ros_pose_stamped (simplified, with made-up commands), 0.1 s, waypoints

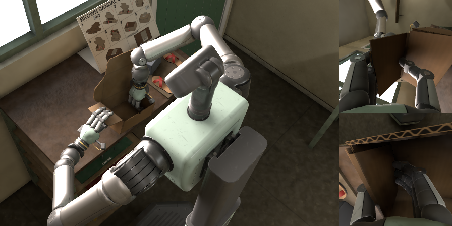R 474 -192 862, -1 1 -100, 2 100 1, 5, tips 0 -19 144, 23 2 145, 0 4 146, -23 5 145. L 461 11 1002, 5 -95 31, 2 -31 -95, 9, tips 0 17 142, 23 -26 146, 0 -11 145, -23 -10 145. Base. Camera -274 608 2348, 34 -47 -81, -74 -67 8
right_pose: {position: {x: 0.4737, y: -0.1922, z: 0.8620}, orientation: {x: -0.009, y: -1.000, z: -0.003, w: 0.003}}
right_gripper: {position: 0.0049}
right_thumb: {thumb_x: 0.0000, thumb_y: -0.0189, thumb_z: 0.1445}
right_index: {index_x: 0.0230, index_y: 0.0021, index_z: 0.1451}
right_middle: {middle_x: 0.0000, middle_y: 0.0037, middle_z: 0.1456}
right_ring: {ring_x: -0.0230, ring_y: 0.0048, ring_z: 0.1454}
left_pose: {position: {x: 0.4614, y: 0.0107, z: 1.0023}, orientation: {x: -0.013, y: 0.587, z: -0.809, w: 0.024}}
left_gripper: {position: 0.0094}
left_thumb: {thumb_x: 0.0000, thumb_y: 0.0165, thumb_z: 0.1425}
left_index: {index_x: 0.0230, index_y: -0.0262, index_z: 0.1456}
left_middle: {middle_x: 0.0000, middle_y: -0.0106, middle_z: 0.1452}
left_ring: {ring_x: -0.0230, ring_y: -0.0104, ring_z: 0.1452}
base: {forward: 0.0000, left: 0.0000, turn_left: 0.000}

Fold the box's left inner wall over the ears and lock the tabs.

right_pose: {position: {x: 0.4730, y: -0.1913, z: 0.8597}, orientation: {x: -0.006, y: -1.000, z: 0.003, w: 0.004}}
right_gripper: {position: 0.0000}
right_thumb: {thumb_x: 0.0000, thumb_y: 0.0035, thumb_z: 0.1340}
right_index: {index_x: 0.0230, index_y: -0.0097, index_z: 0.1396}
right_middle: {middle_x: 0.0000, middle_y: -0.0041, middle_z: 0.1421}
right_ring: {ring_x: -0.0230, ring_y: -0.0055, ring_z: 0.1406}
left_pose: {position: {x: 0.4605, y: 0.0165, z: 1.0034}, orientation: {x: -0.014, y: 0.587, z: -0.809, w: 0.024}}
left_gripper: {position: 0.0085}
left_thumb: {thumb_x: 0.0000, thumb_y: 0.0160, thumb_z: 0.1430}
left_index: {index_x: 0.0230, index_y: -0.0258, index_z: 0.1456}
left_middle: {middle_x: 0.0000, middle_y: -0.0102, middle_z: 0.1447}
left_ring: {ring_x: -0.0230, ring_y: -0.0114, ring_z: 0.1452}
base: {forward: 0.0002, left: 0.0000, turn_left: 0.000}
